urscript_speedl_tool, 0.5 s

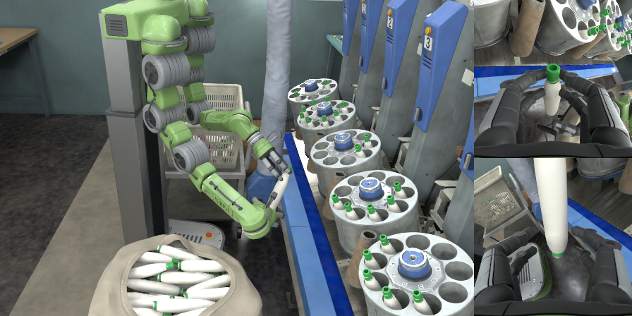R 139 856 1111, 24 46 85, 86 30 -40, 58, tips 18 -37 147, 18 37 147, -18 37 147, -18 -37 147. L 197 742 1175, 64 55 -53, -28 -49 -83, 12, tips 18 13 146, 18 -14 146, -18 -20 146, -18 17 146. Base. Camera 1566, 2 50 87, 100 -3 0

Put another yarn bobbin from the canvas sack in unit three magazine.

speedl(in_tool([-0.045, -0.002, -0.196, -0.30, -0.29, 0.23]), a=5) # right
rq_move(139) # right
set_thumb([0.000, 0.000, 0.000]) # right
set_index([0.000, 0.000, 0.000]) # right
set_middle([0.000, 0.000, 0.000]) # right
set_ring([0.000, 0.000, 0.000]) # right
speedl(in_tool([0.142, 0.001, -0.063, 0.05, 0.27, 0.07]), a=5) # left
rq_move(255) # left
set_thumb([0.000, 0.000, 0.000]) # left
set_index([0.000, 0.000, 0.000]) # left
set_middle([0.000, 0.000, 0.000]) # left
set_ring([0.000, 0.000, 0.000]) # left
set_base([0.000, 0.000, 0.000])
